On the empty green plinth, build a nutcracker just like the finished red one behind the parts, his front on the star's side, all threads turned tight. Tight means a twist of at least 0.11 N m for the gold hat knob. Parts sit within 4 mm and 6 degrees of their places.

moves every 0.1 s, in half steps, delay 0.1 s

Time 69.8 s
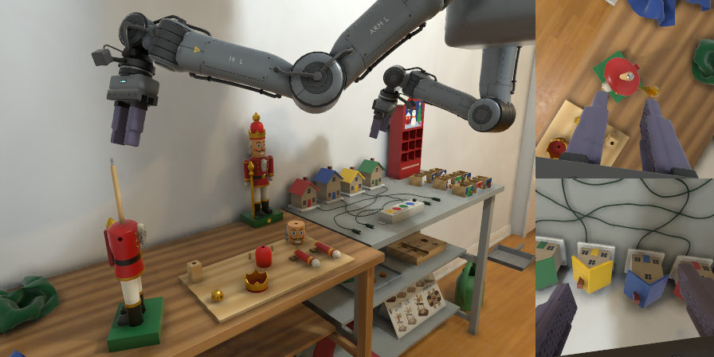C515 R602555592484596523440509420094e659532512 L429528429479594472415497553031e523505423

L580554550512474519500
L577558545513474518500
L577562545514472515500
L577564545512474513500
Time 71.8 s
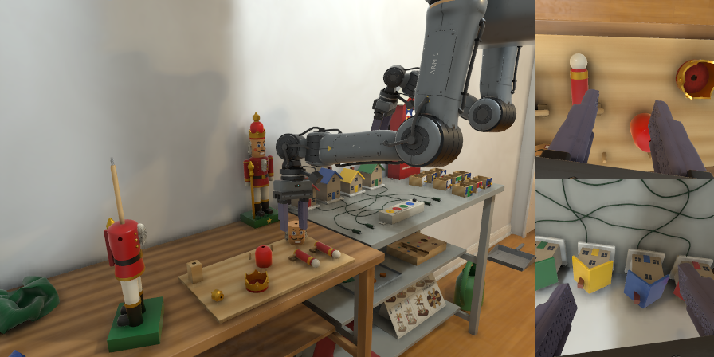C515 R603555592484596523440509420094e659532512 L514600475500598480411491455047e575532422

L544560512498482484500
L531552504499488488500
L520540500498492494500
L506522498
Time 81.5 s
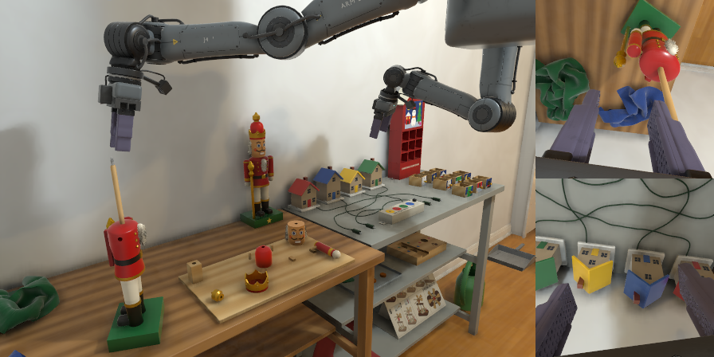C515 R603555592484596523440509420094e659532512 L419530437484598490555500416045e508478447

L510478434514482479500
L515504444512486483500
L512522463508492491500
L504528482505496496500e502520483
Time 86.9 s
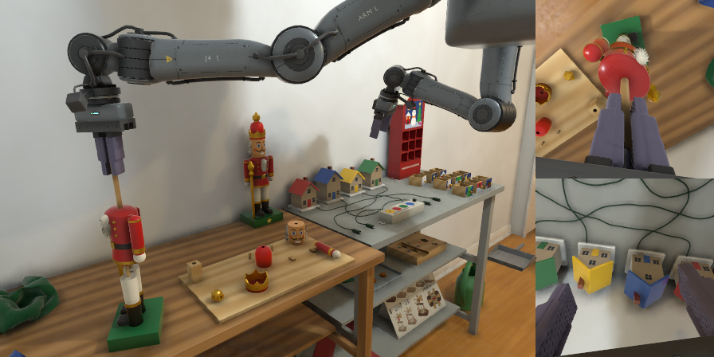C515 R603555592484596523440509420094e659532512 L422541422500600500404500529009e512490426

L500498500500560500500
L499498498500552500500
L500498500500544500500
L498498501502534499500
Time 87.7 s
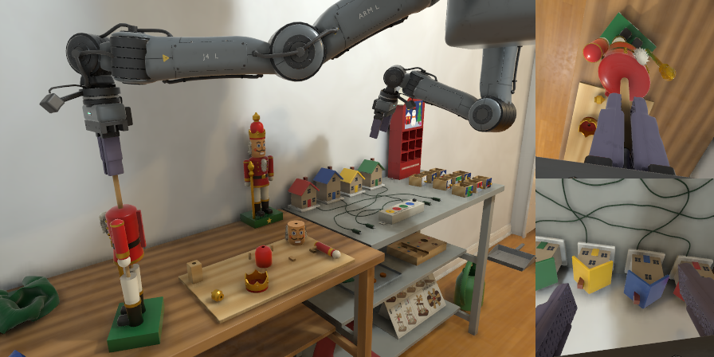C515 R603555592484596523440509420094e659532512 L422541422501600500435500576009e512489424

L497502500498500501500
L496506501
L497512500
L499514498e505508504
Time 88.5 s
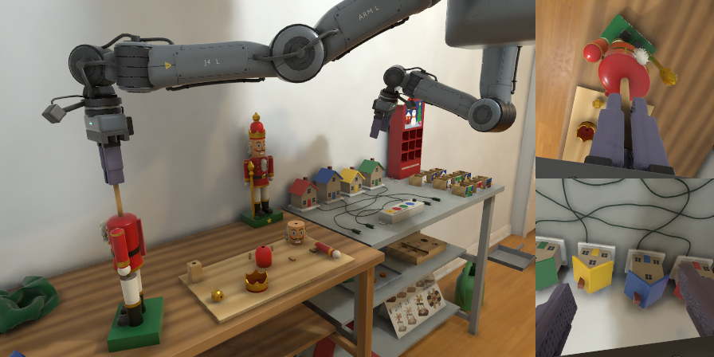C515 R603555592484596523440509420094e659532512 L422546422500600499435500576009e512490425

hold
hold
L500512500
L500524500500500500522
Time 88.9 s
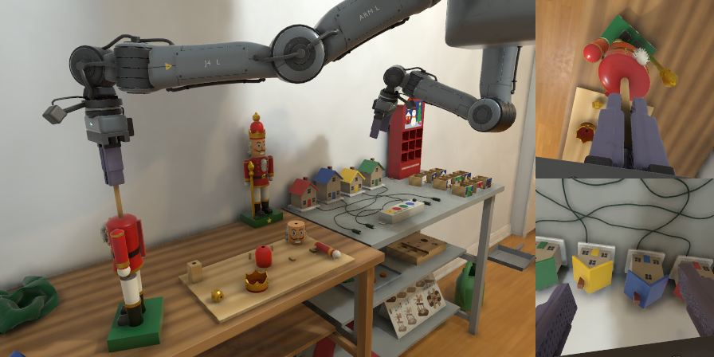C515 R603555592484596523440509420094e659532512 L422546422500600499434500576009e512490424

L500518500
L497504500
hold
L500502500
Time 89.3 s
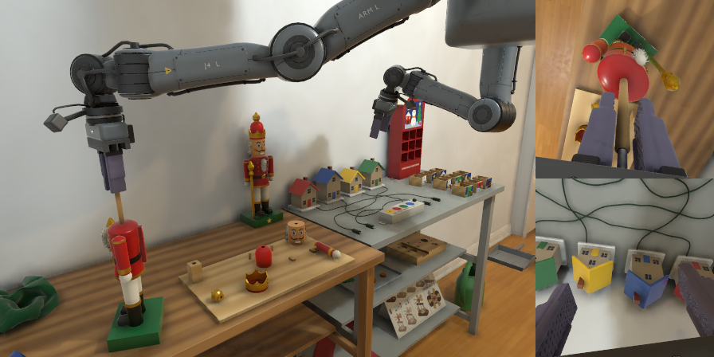C515 R603555592484596523440509420094e659532512 L421549422500600499435500576028e512489424

hold
hold
hold
L500476500
L500448500
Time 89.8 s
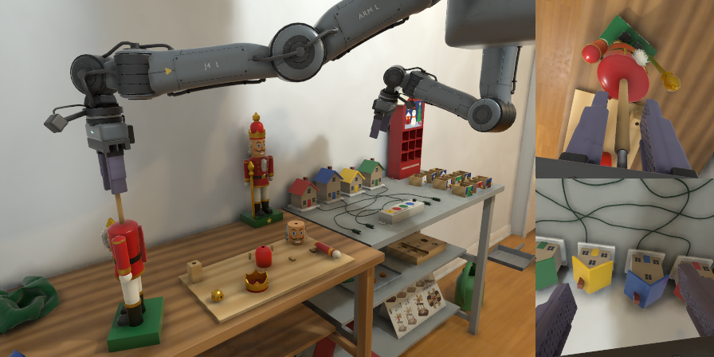C515 R603555592484596523440509420094e659532512 L421550422499600499434500576031e512490424

L500420500
L506408505500498500516
L530430523502492506500
L557470539503486510500
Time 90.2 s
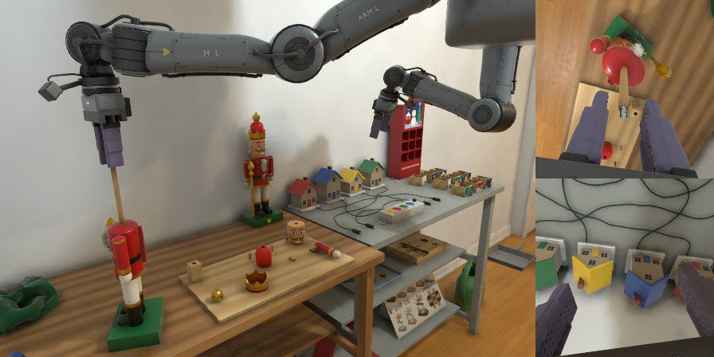C515 R603555592484596523440509420094e659532512 L422534422499600499434500575031e512490425

L577514549504480515500
L580536550505474519500
L583550550507470520500
L581554551508470517500
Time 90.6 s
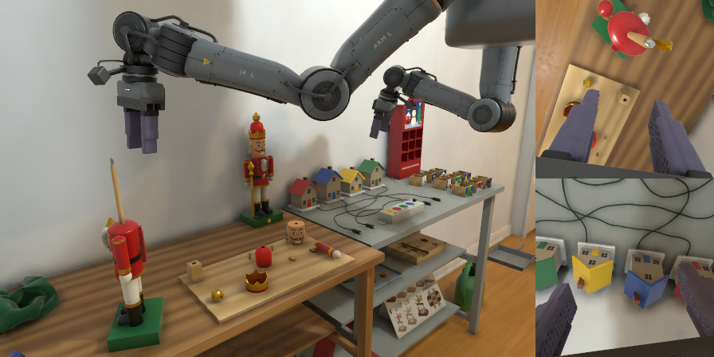C515 R603555592484596523440509420094e659532512 L436533432487599501425489565047e528510433

L580552552508470517500
L579552551506470515500
L579556548507470512500
L576554548508472511500
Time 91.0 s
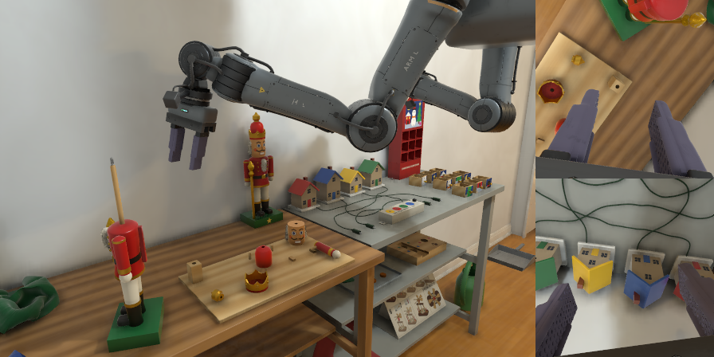C515 R603555592484596523440509420094e659532512 L454544443473596501414476545047e552526434

L577554549508472507500
L579556548508472504500
L578556546507472502500
L579558548506472501500
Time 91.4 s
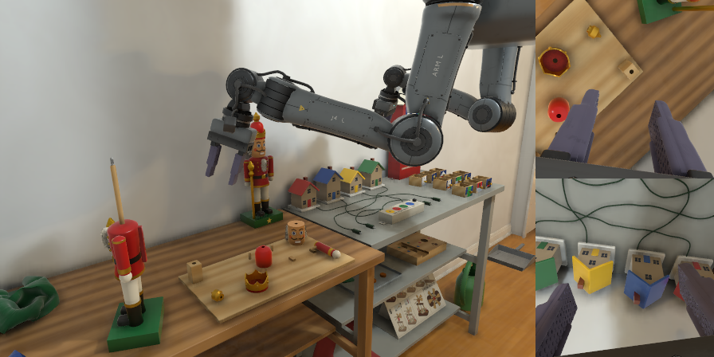C515 R603555592484596523440509420094e659532512 L471556454467594500408468523047e571532426

L581558547504472499500
L582558546504472495500
L581558544504472492500
L579560545503470490500
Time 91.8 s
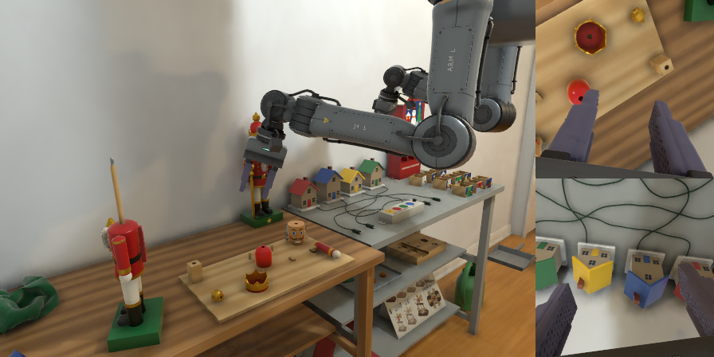C515 R603555592484596523440509420094e659532512 L489569464468595496405468502047e577531411

L581562544500470487500
L581560544501472484500
L584562544500472483500
L584564544497472482500
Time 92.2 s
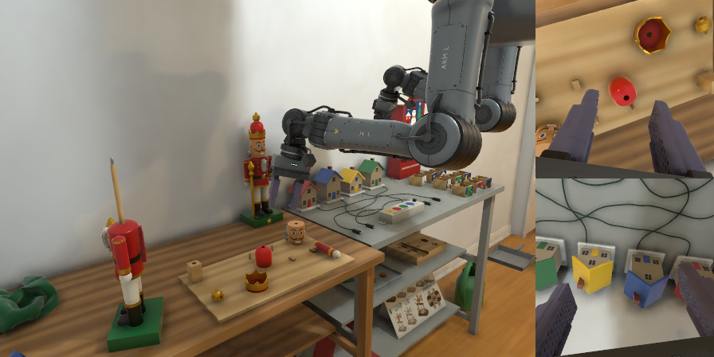C515 R603555592484596523440509420094e659532512 L507583474478597491405476481047e576530409

L581564541495472481500
L580564540494472479500
L581568537493472478500
L574568532491472479500
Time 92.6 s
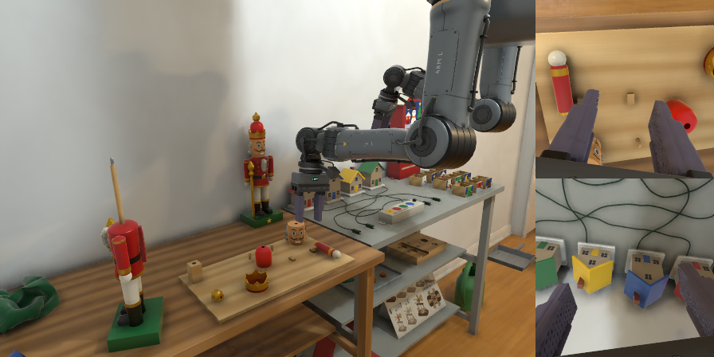C515 R603555592484596523440509420094e659532512 L525597483495599484409489461047e578532418

L563562523493476480500
L549556515494482485500
L533548507496488491500
L518538501498492494500
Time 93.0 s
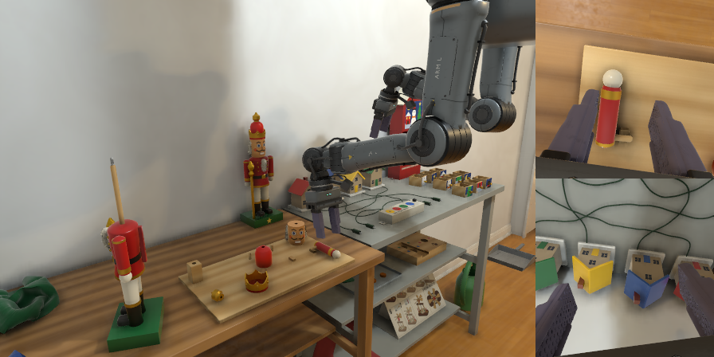C515 R603555592484596523440510420094e659532512 L539611489512597479416498445047e583533431

L509520498
L502506499
L500500500
hold
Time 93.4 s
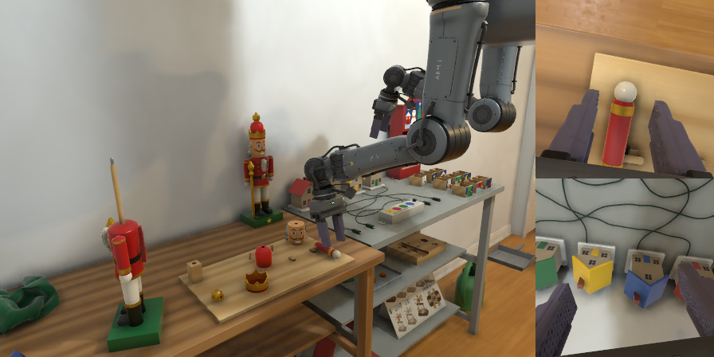C515 R603555592484596523440509420094e659532512 L542616489515596478418500442047e585533434

L500502500
L502518496
L505536494500502500460
L507540492500502500460
L504532492500500500460
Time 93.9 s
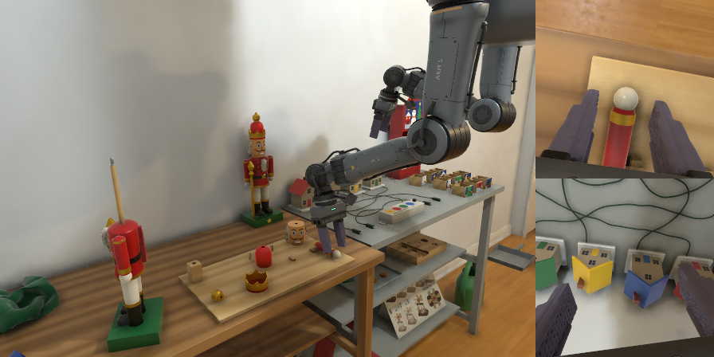C515 R603555592484596523440509420094e659532512 L543622488515596478418500443047e585533435

L501518494
hold
L498500501501500502465
hold
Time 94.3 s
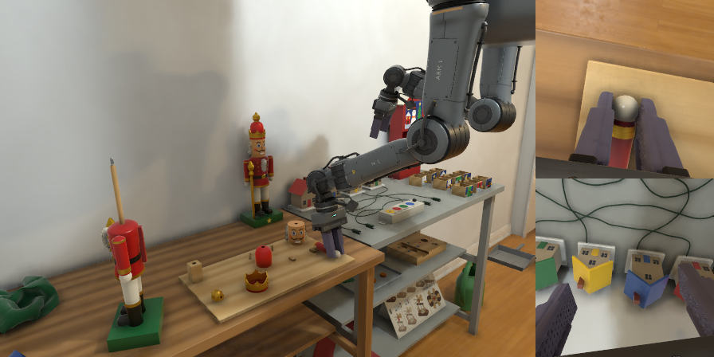C515 R603555592484596523440509420094e659532512 L543625487515596478418500443023e585533436

hold
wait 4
L500476500
L493452498
L470438493505490504500
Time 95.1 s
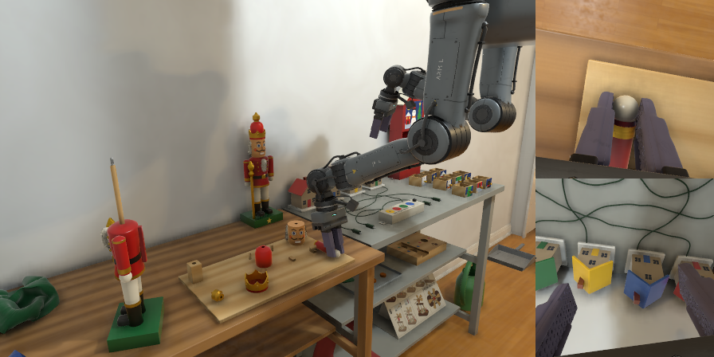C515 R603555592484596523440509420094e659532512 L543623487515597479418500443023e586533435

L444434490512480509500
L424442485515476514500
L410456480518474517500
L400466478517472520500
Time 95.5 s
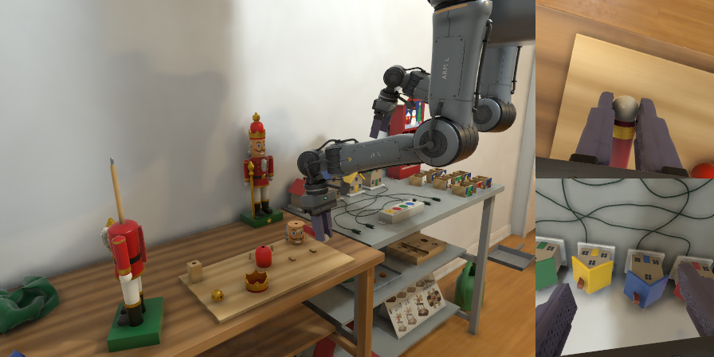C515 R603555592484596523440509420094e659532512 L532609485511599488426500433023e587533430

L399470479516472521500
L396474479516472521500e493498533
L395478477513472520500
L396480476511472522500
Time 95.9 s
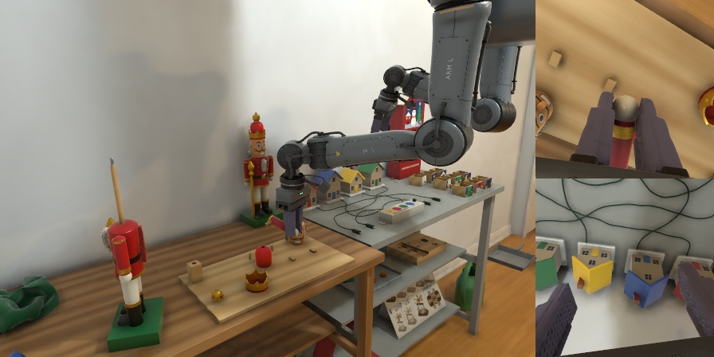C515 R603555592484596523440509420094e659532512 L510602480497600502442500419023e587533434

L394480473513472523500
L394482473511472524500
L394482473510472523500
L393482471508470524500
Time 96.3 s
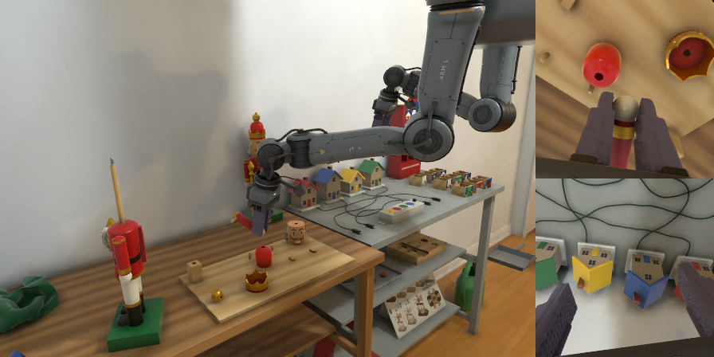C515 R603555592484596523440509420094e659532512 L487598474480598508460500408023e582532442

L394482470507472525500
L395482467505472526500
L395482464505472526500
L394482463502472526500
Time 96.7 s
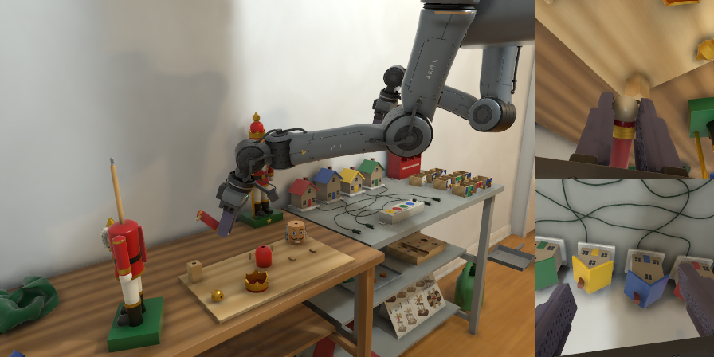C515 R603555592484596523440509420094e659532512 L463594467461592507481500402023e572530447

L397482460502472526500
L399482453499472526500
L407484450498472524500
L420484448497474522500
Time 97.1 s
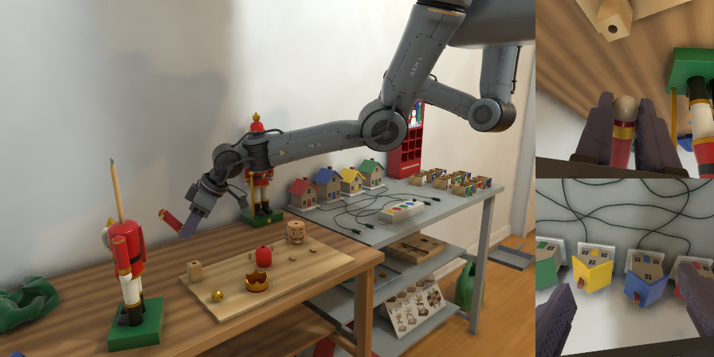C515 R603555592484596523440509420094e659532512 L441591458444583498503500400023e559526449

L437486447497480520500
L464492449498486514500
L485496456499492508500
L496500475
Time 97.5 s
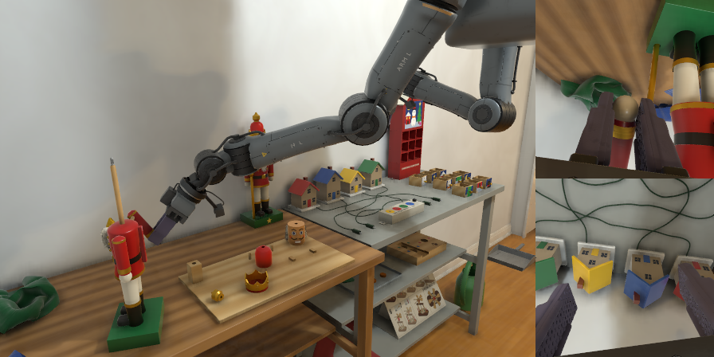C515 R603555592484596523440509420094e659532512 L427588446434574487519500402023e549523447

hold
L498498501
hold
hold
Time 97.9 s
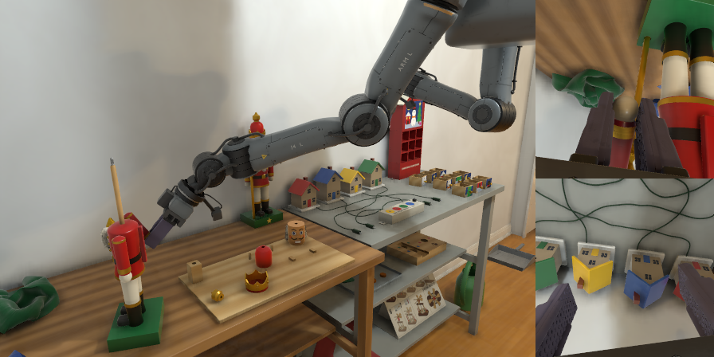C515 R603555592484596523440509420094e659532512 L426588443433573486520500402023e549523446

hold
L502500493
L505498486500502500500
L504500482
L504500482
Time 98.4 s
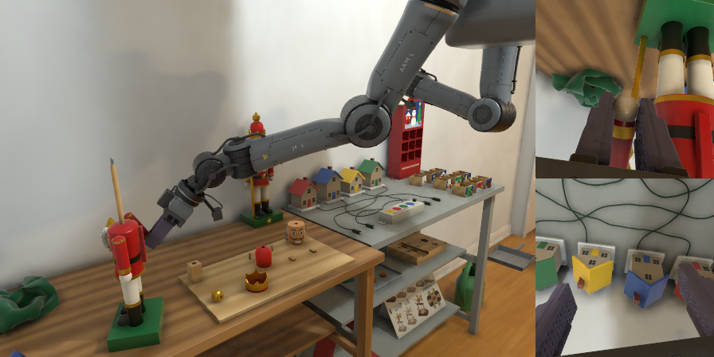C515 R603555592484596523440509420094e659532512 L427588441433573487519500402023e550524445

L502500483
L502500483
L504500482
L505500484
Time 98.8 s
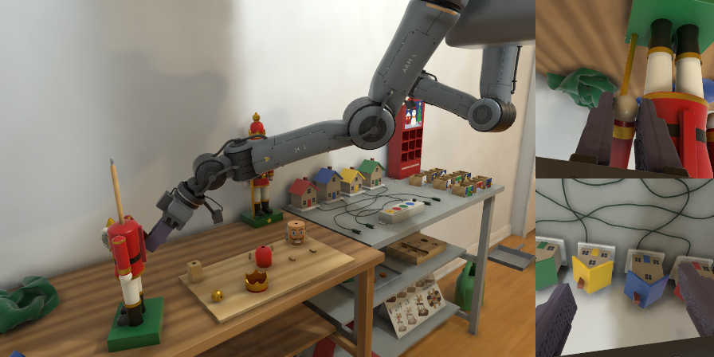C515 R603555592484596523440509420094e659532512 L428588438433573487519500402023e551525443

L503500490
hold
hold
L500500500500500500510
L500500500500500500506
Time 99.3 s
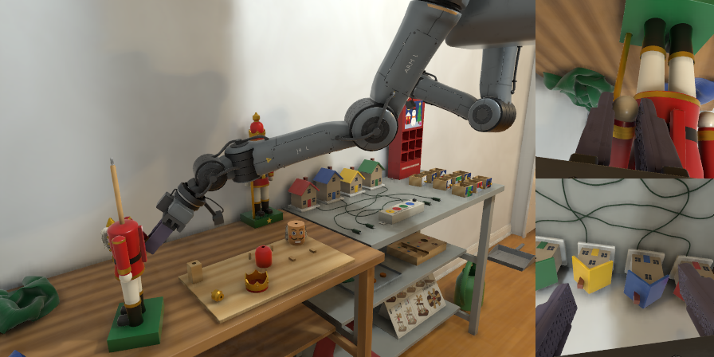C515 R603555592484596523440509420094e659532512 L428588436433573487519500402023e552525442

hold
hold
hold
hold
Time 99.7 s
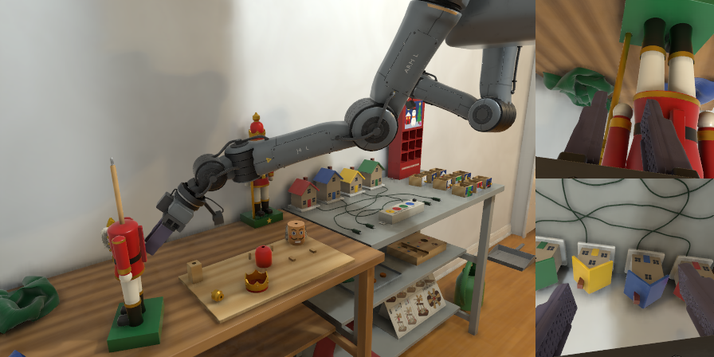C515 R603555592484596523440509420094e659532512 L428588436433573487519500402032e552525442

hold
hold
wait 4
L514484502e518506511
L528468507e538514514
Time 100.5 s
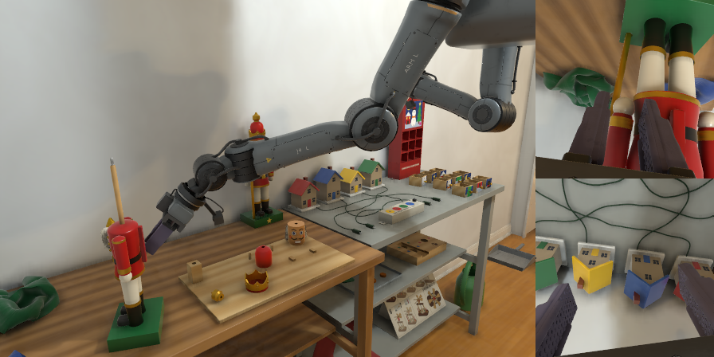C515 R603555592484596523440509420094e659532512 L428587436433573487519500402029e552525442

L534466515498500507500e547516509
L525472516495500514500
L505492519494498522500
L483510520493498530500
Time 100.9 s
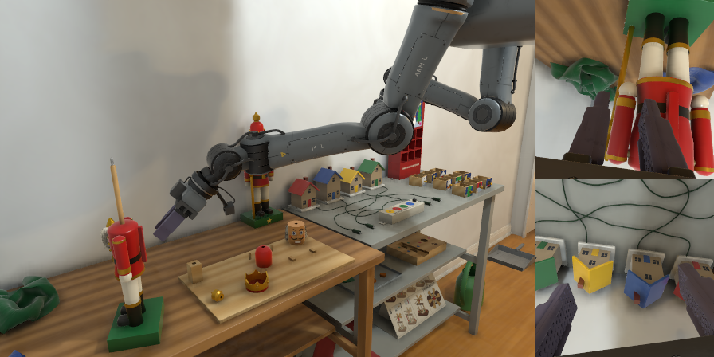C515 R603555592484596523440509420094e659532512 L434581439428568485519499402029e561528445

L472516513494500532500
L471516505497500525500
L476512498498500514500
L480510497499500506500
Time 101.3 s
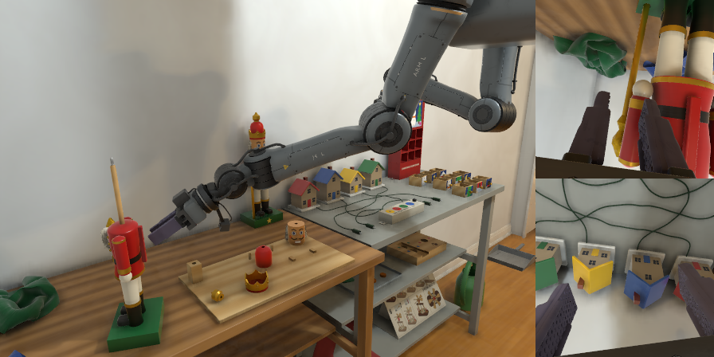C515 R603555592484596523440509420094e659532512 L429584441416551482520499402029e560528445

L482512496
L482510496
L482510496
L485512496
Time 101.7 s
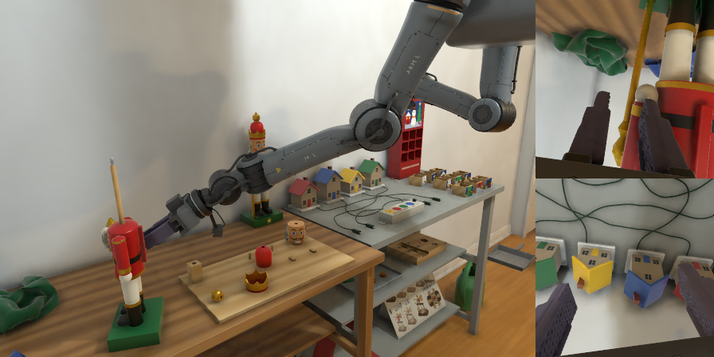C515 R603555592484596523440509420094e659532512 L425586440415550482520499402029e555526444

L490506497
hold
L500500500
hold
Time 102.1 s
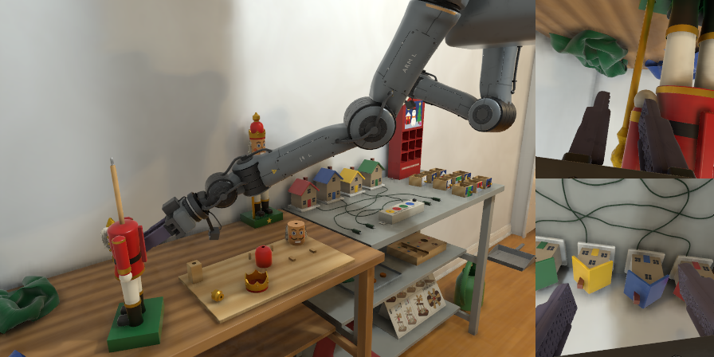C515 R603555592484596523440509420094e659532512 L423588440415550482520499402029e552525444

hold
hold
L521490504
L541478511500502500540
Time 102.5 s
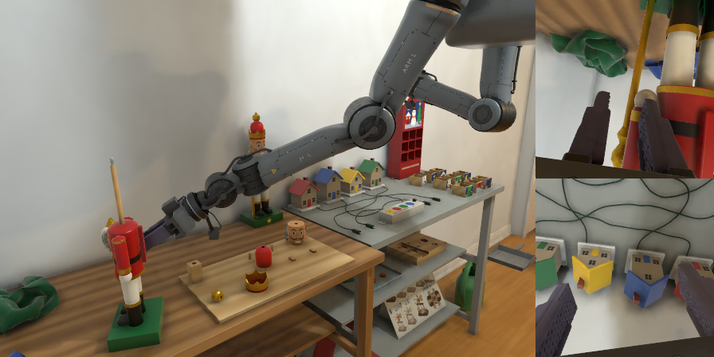C515 R603555592484596523440509420094e659532512 L423587440415550482520499402029e552525444

L560480522500510497540
L563482530500520497540
L561490537500530497540
L559498541501536494540
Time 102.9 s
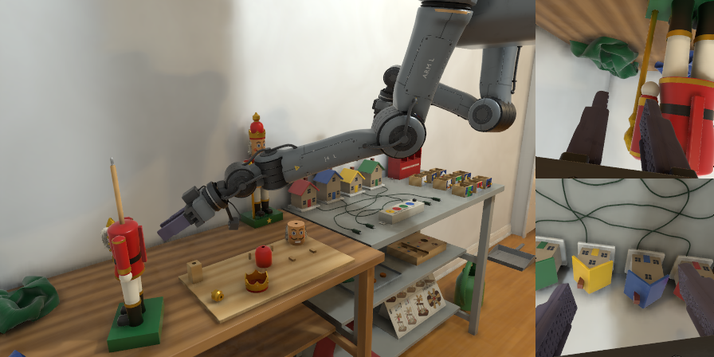C515 R603555592484596523440509420094e659532512 L436583445415552491510499400038e567530443

L558502544500538493538
L558504546500538493500
L557508549500538493500
L556508548501538494500
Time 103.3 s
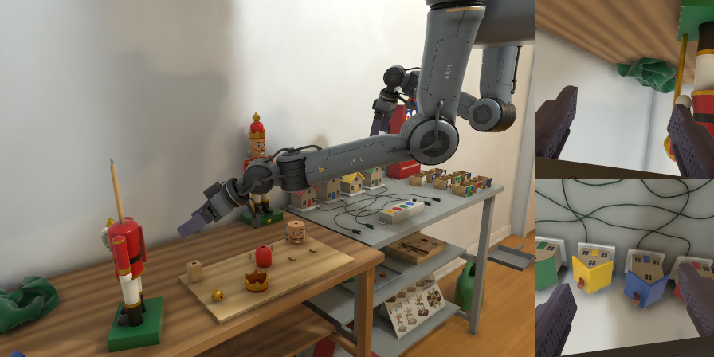C515 R603555592484596523440509420094e659532512 L449583455419556515481499402083e580533435

L557508545499538496500
L557510545498538494500
L558510546498538494500
L558510546498538494500e509500478
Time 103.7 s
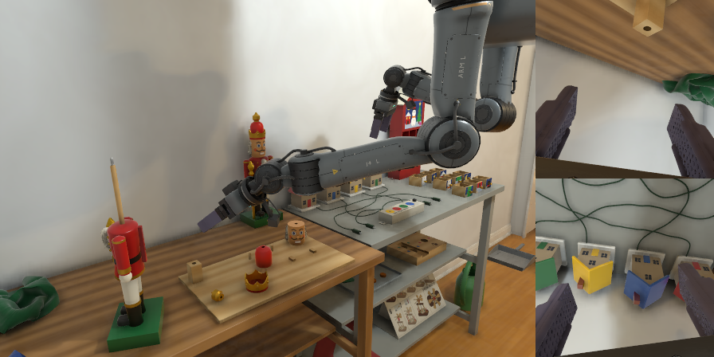C515 R603555592484596523440509420094e659532512 L461585466428560536455499411083e586533428

L559510548497538492500
L558512546495538494500
L557512545496538495500
L557512545496538495500
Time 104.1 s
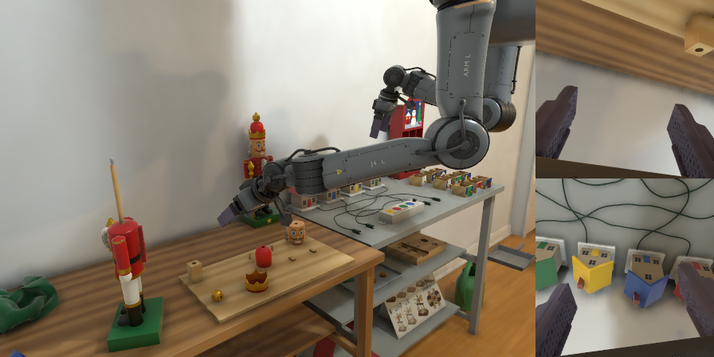C515 R603555592484596523440509420094e659532512 L474587476444564552431499427083e588533423

L558512546496538495500
L559514545495538496500
L559516545495538496500
L557514545495536496500
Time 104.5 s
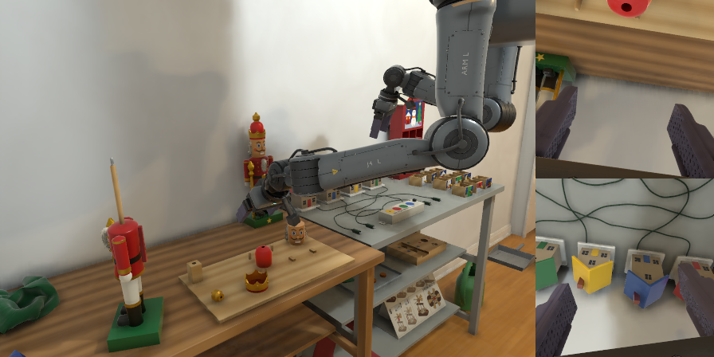C515 R603555592484596523440509420094e659532512 L488590486463568564413499450083e585533419

L555514543495536496500e477500503
L557518545495538496500
L555518546493538498500
L553518543493538498500
